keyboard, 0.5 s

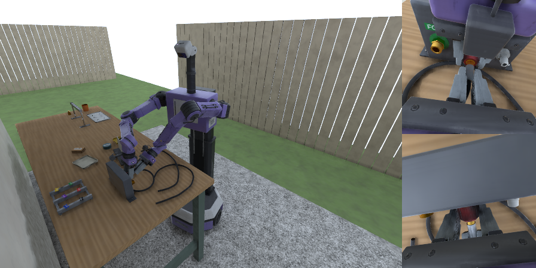R -415 739 887, -12 99 -12, -71 0 70, 34. L -382 734 921, -61 50 -62, -71 1 70, 15. Base. Camera 804, 0 46 89, 100 -1 0

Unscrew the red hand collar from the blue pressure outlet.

R> a1 r3 w1 i7 j7 z15 L> x15
